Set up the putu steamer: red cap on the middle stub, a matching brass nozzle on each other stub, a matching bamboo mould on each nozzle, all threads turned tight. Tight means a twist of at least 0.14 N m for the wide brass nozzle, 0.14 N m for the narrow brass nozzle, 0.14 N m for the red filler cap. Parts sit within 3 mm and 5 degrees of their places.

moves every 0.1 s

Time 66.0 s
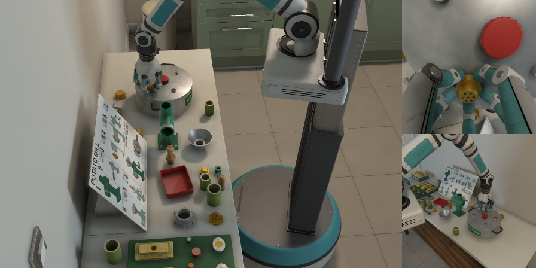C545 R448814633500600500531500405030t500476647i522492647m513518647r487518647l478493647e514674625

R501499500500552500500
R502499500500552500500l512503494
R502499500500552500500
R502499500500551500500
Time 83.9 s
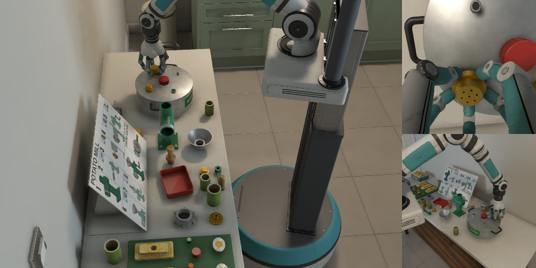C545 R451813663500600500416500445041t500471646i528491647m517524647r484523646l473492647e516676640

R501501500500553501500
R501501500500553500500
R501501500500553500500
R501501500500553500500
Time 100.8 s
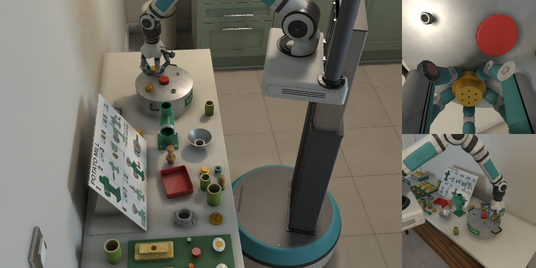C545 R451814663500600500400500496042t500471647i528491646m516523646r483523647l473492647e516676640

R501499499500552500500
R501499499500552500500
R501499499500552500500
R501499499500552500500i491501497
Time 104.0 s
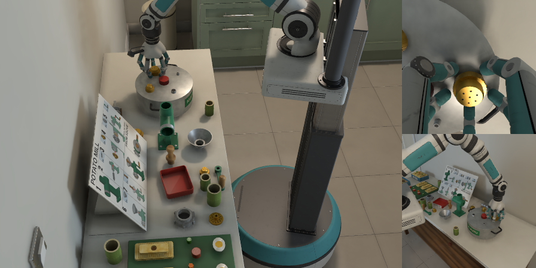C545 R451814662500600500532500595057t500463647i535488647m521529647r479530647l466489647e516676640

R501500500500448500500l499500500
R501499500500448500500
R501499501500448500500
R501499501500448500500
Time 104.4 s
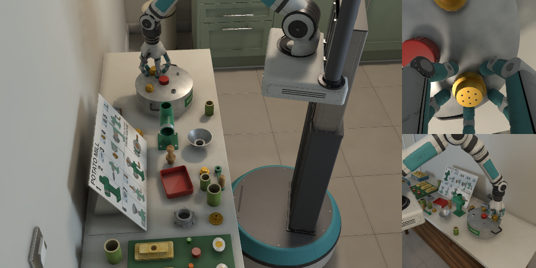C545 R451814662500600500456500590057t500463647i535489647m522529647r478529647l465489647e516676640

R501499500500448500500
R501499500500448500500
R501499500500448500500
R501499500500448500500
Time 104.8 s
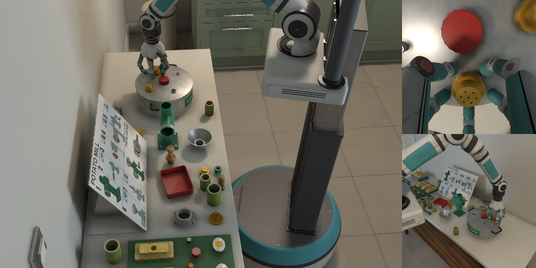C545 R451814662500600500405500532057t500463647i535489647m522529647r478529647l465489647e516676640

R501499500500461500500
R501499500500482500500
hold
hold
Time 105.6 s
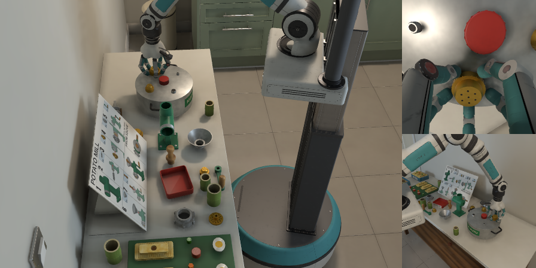C545 R451814662499600500401499512049t500468647i531490647m520526647r481527647l469490647e516676640

R500499501500504500500t500506500i494502500m497496500r503495500l505502500
R500499501500508500500t500501500i494502500m497496500r503495500l505502500
R500499501500525500500i499500500m497496500r501499500l503501500
R500500500500543500500t500506498i494502497m497497498r503496498l504501498
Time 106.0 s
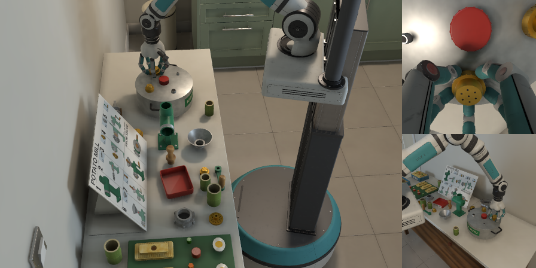C545 R451814663500600500408500540044t500469648i528490648m518523647r483524648l472491648e516676640

R501500500500551500500t500510496i490504495m495494496r505493496l509503496
R501500500500552500500t500511496i489505495m494494496r506491495l511503495
R501500501500552501500m494493496
R500499501500553501500
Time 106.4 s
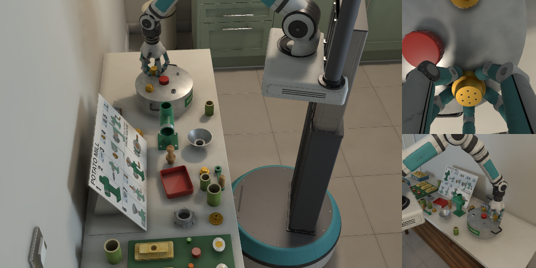C545 R451814663500600500454500589042t500471647i527491647m517523646r483523647l473491647e516676640

R500499501500553501500
R500499501500553500500
R500499501500553500500
R501499501500551501500
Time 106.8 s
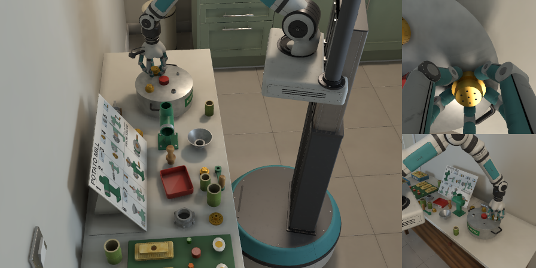C545 R451814663500600500540500592041t500472647i526490647m518522646r484524647l472493647e516677640

R501499500500546501500i491505496r505490496l511500496
R501499500500540500500i492507496m492495497r503489496l512498496
R501499500500531500500t500508497i492509496m490496497r501487496l513495496
R500499501500522500500i493512496m489497497r499487496l513493496
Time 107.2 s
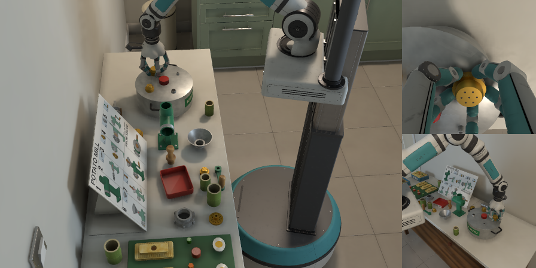C545 R451814662500600500580500560042t500472647i524487647m520521646r488527647l473492647e516676640

R501499501500512500500
hold
Ri494507497r497484496
hold
Rt500506498i495505498m494497498r502491497l510499497
R501499500500498500500t500502499i498501499m498499499r500496499l503500499
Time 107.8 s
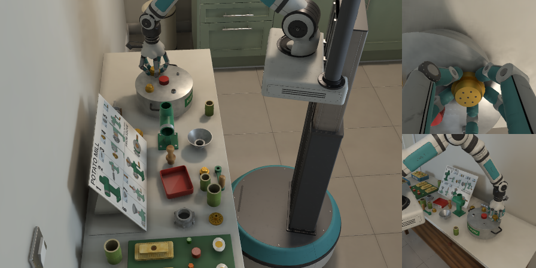C545 R451814663500600500584500555041t500472647i526493647m518522646r488527647l471492647e516676640

R501499500499494500500t500499500i500499500m500501500r500501500l499500500
R501499500498492500500i500499500
R501496500498492500500t500499500i501499500m501500500r499500500l499500500
R501486499m501500500r499500500l499500500
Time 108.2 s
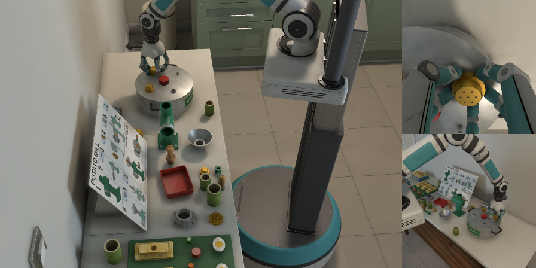C545 R451814663500600498578501563045t500470648i527493647m518523647r487529647l470491647e516677641

R500474495498498501500t500497500i502498500m502502500r498502500l497499500
R497468480498498501500t500494499i506497499m503506499r495504499l495498499
R494470463498497500500t500494500i507497500m503506500r494503500
R490481449499496499500t500496500m502504500r494500500
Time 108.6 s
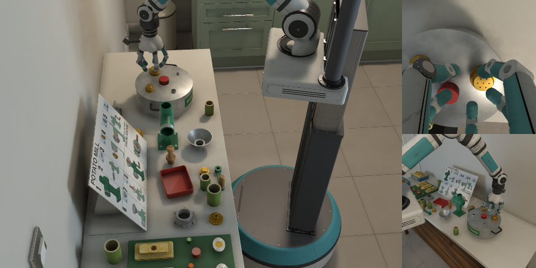C545 R449802654499600495575504566054t500465647i532490646m521527646r483531647l466490647e520669635

R488492442499495499500l499499500
R487499440498495500500t500500499m500501500
R488501441497495500500
R489504441498494500500r499500500
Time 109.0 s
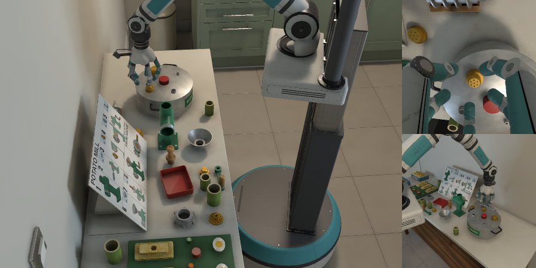C545 R444801631500600494570504571057t500464647i535489647m522529646r479530647l465489646e518669623

R489508442498494500500
R490519446498494500500
R491532454499495500500
R494544468499497501500
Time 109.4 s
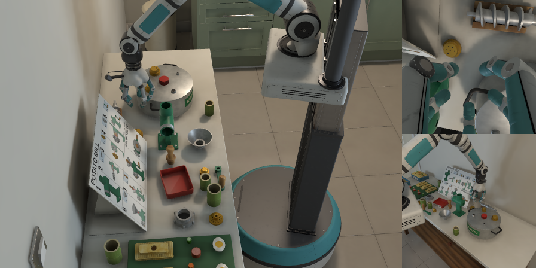C545 R438809604502600492563505578057t500464646i535489647m522529646r479530647l465489646e512677612

R497549482
R499543493
R500532499500500500500
R501516501
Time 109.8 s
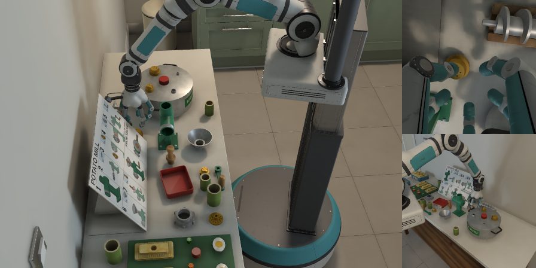C545 R437828599502600492562505578057t500464646i535489647m522529646r479530647l465489646e505691609

R502504501
hold
hold
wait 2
R500499502
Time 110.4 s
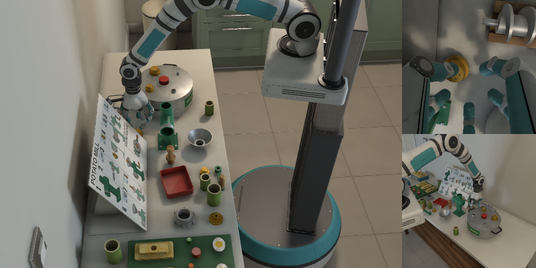C545 R437829599502600492562505578057t500464646i535489647m522529646r479530647l465489646e505691609

hold
hold
hold
Rt500494500i498501500m498498500r501498500
hold
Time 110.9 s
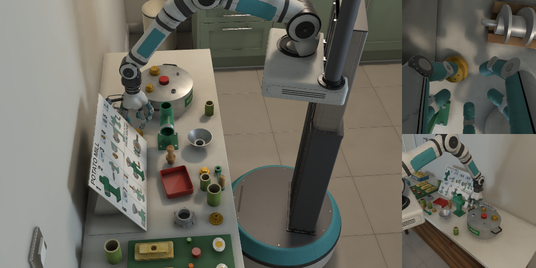C545 R437829599502600492562505578058t500461646i534489647m521529646r479529647l465489646e505692609

Rt500495500i497501500
Ri497501500m499498500r502498500
Ri497501500m499498500
Ri497501500r502498500
Ri497501500m498498500r501498500
Ri497501499r501498500
Ri498501499m498498500r501498500
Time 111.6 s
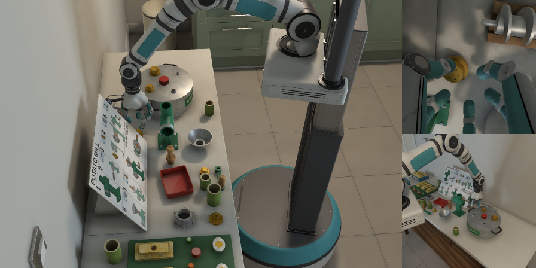C545 R437829599502600492562505578054t500458646i528491646m518525646r482525647l465489646e505692609

Ri499500500m499498500r501498500
Rm499498500r502498500
Rm499498500
R501499500500499501500i499500500m498498500r502498500
R502501498500497501500r501498500
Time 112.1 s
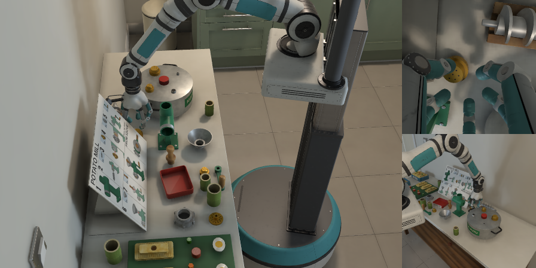C545 R437829599501600492562506579050t500458646i528491647m516523646r484523647l465489646e505691609

R503503495500495500500m498498500r501498500
R502505492500496500500m499498500r501498500
R502506491m499498500r501498500
R502508493m499498500r502498500
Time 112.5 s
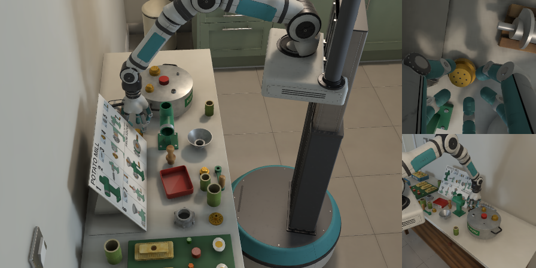C545 R437832596502600492558506582046t500458646i527491647m515520646r485521647l465489646e504693607

R501509496m499498500r502498500
R501509499m498498500r502498500
R501507501m498498500
R501505501m498498500
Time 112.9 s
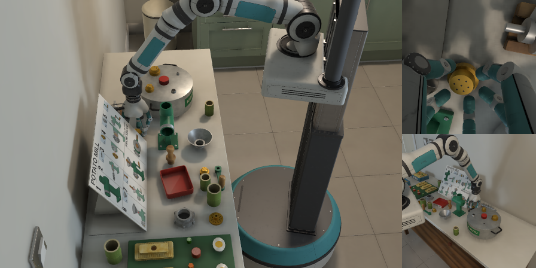C545 R437836595502600492558506581042t500458646i527491647m513518647r487519647l465489646e503696607

Rm499498500
hold
R501499501
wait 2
Rt500501500i499501500m499499500r501498500l502500500
Rt500504500i495502500m497496500r503495500l505501500
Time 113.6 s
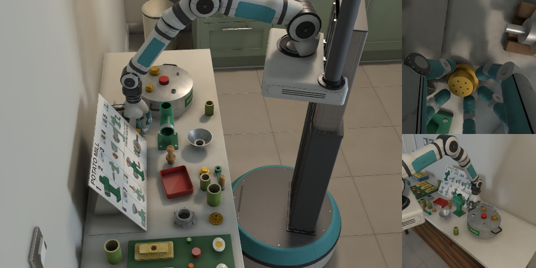C545 R437837595502600492558506581041t500458646i527491647m512516647r487518647l465489646e503697607

hold
Rt500504500i495501500m497496500r503495499l505502500
Rt500504500i495501500m497496500r501499499l505502500
Rt500504500i495501500m497496500l502501500
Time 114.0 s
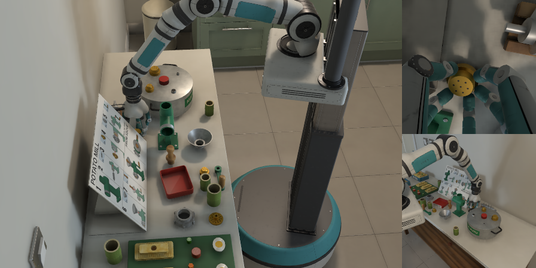C545 R437837595502600492558506581031t500463646i522493647m509512647r490514647l470490647e503697607

Rt500502501i500500499m499499500l500500499
Rt500502499i495502497m497495496r503495497l506502497
Rt500505498i492503495m495492494r506492496l511503496
R501496500
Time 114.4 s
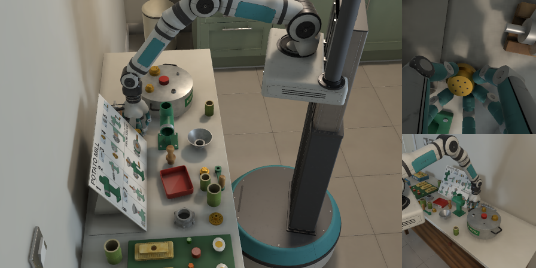C545 R437837595502600492558506581028t500464646i521493646m508510646r490514646l471491646e503697607

R501492502t500506497i490503495m495493495r507492495
R501485505r506491495l510503496
R501477508m494493495
R500463512t500506498
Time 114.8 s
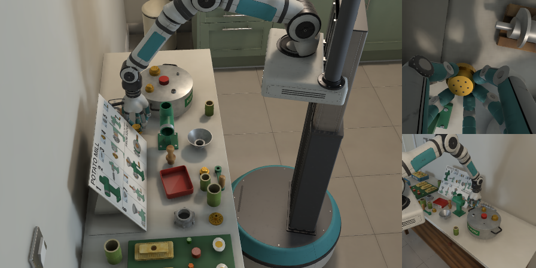C545 R437831596502600492558506582028t500464646i521494646m508510646r491514647l471491646e504692608

R501451514500498500500
R505451513500488500500
R511460511500475500500
R513472511500462499500
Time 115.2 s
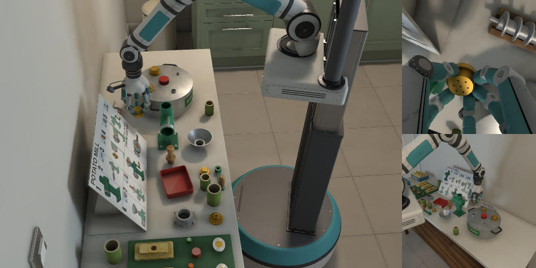C545 R440811602503600493534506594028t500464646i521494646m508510646r491514647l471491646e511678611

R513481511500452499500
R514486511500447500500
R515486511500445500500
R516486511500444500500
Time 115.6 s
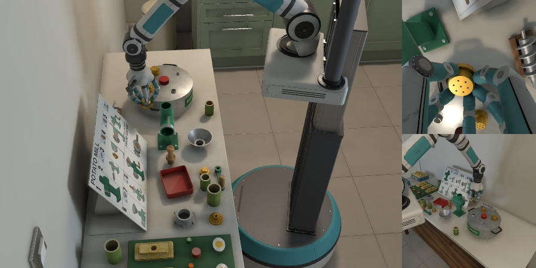C545 R446805607508600498456505590028t500464646i521494646m508510646r491514647l471491646e515672612

R516486511500444500500
R516487512501445500500
R516488512501445500500
R516488512500444500500
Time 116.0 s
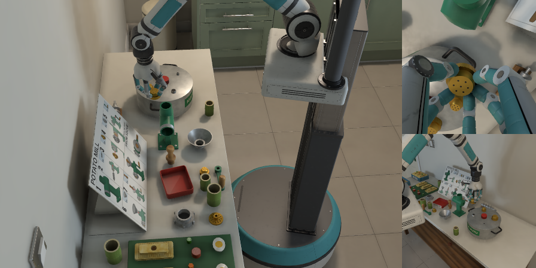C545 R452800612506600505404505528028t500464646i521494646m508510646r491514647l471491646e520665612

R516487513500445500500
R516488513500447500500
R516489512500448500500
R515489511500450500500
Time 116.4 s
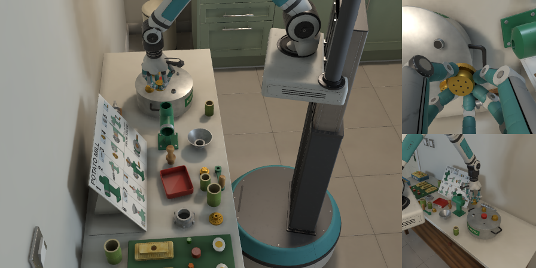C545 R459795617500600507413504450028t500464646i521494646m508510646r491514647l471491646e527658614

R515489511500451500500
R515489511500452499500
R514490511500454499500
R513491511500456500500
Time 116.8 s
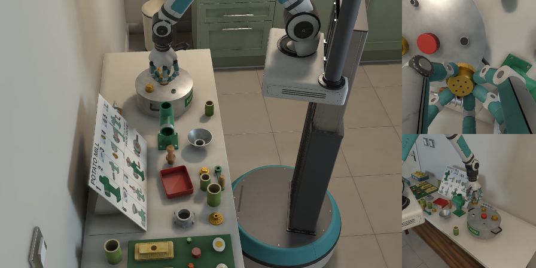C545 R465791622496600506467504406028t500464646i521494646m508510646r491514647l471491646e534652616

R514491511500457500500
R514491511500457500500
R514492511501457500500
R514493511501457500500
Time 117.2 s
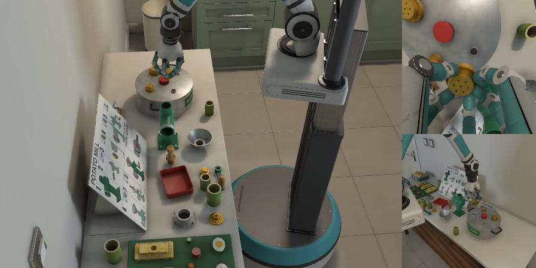C545 R470788626493600503530505405028t500464646i521494646m508510646r491514647l471491646e540648618

R514494511500457500500
R513499510500457499500
R511504509500457500500
R509506507500462500500
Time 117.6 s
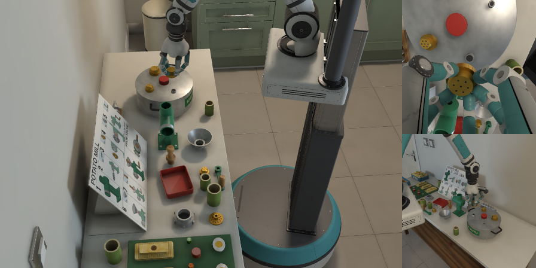C545 R475789630493600498581504442028t500464646i521494646m508510646r491514647l471491646e542647621

R505503505500478500500
hold
hold
R501506500
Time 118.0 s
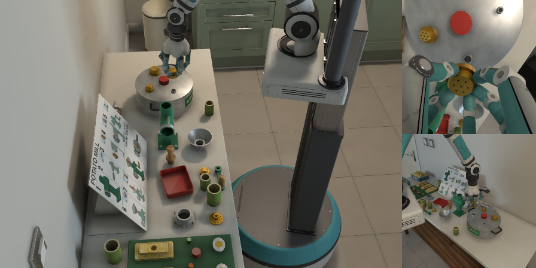C545 R476790630494600497588504452028t500464646i521494646m508510646r491514647l471491646e542647622

R501515501
R502525501
R502531501
R501530501
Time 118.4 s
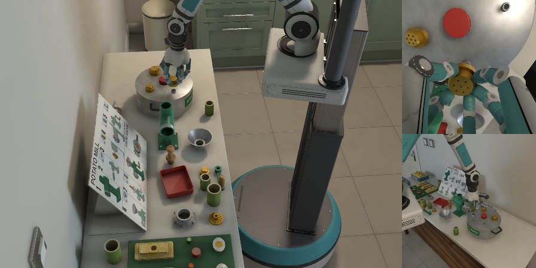C545 R476802630494600497588504452028t500464646i521494646m508510646r491514647l471491646e535652623

R501524501
R502516501
R502510500
R501507500501502501500
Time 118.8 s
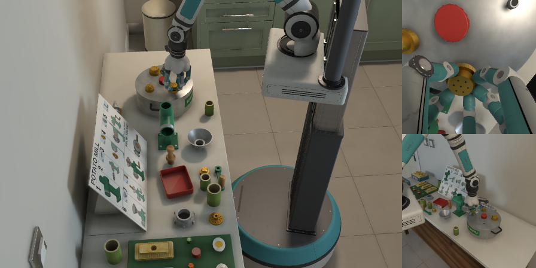C545 R476809630494600497587504452028t500464646i521494646m508510646r491514647l471491646e529657624

R501505500501506501500
R501503499500513500500
R500504498499519500500
R499502498500528500500
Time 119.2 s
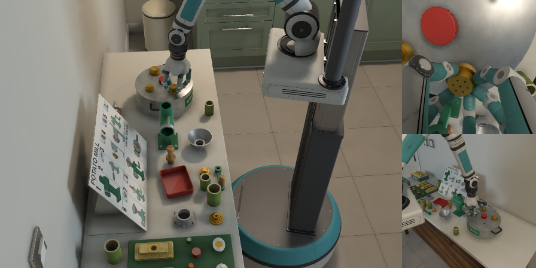C545 R476810630494600499574504433028t500463646i521494646m508510646r491514647l471492646e528658624

R498501497500537501500
R497501497500541501500
R497501497500542501500
R496501498500542501500
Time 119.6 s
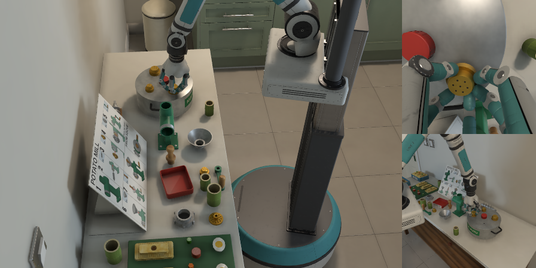C545 R475810628494600503522505403028t500463646i521494646m508510646r491513647l471492646e527658621

R496501499500543501500
R496501500500544501500
R495501500500545501500
R495501501500547501500
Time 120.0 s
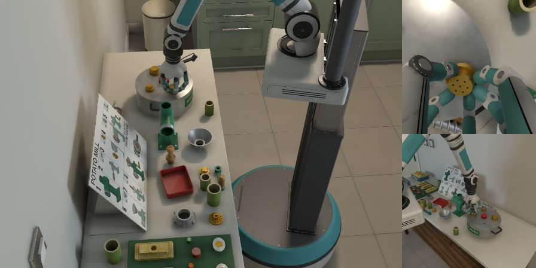C545 R472810627497600506458504410028t500463646i521494646m508510646r491513647l471492646e526659620

R495501502500549501500
R495501504500552500500
R496501505500554500500
R497501506500555501500
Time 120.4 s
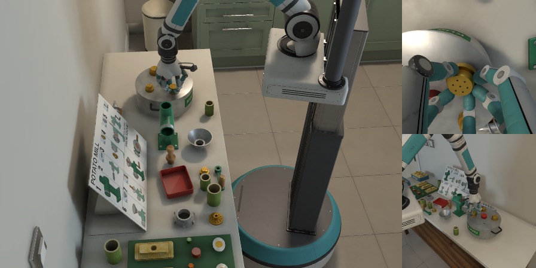C545 R470810629502600506406504466028t500463646i521494646m508509646r491513647l471492646e523662620

R498501507500555501500
R499501507500556500500
R501501507500556500500
R502501507500555500500
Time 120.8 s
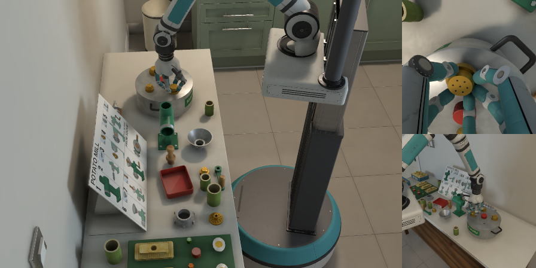C545 R469810631505600503411504546027t500463646i521494646m508509646r491513647l471492646e522663622

R503501507500555500500
R505501506500555500500
R506501505499556500500
R507501504499556500500
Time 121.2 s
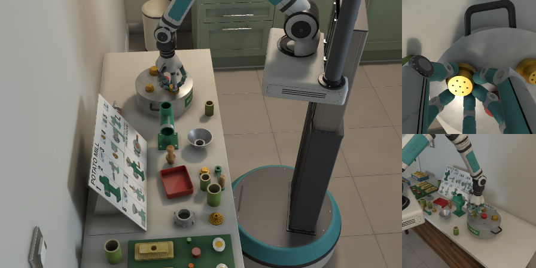C545 R470811633506600498464504593027t500463646i521494646m508509646r491514647l471492646e523663625

R507501503500555500500
R508501501500555500500
R508501500499556500500
R508501499499556500500
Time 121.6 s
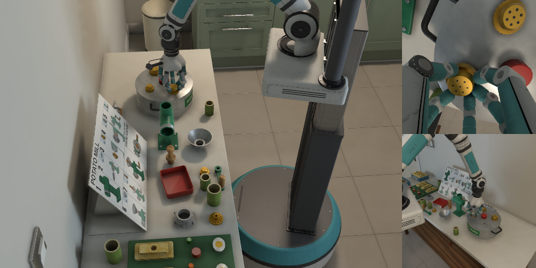C545 R473811634502600494554504584027t500463646i521494646m508509646r491514647l471492646e524662627

R507501498499555500500
R506501496500554501500
R505501496500551501500
R503501497499533500500
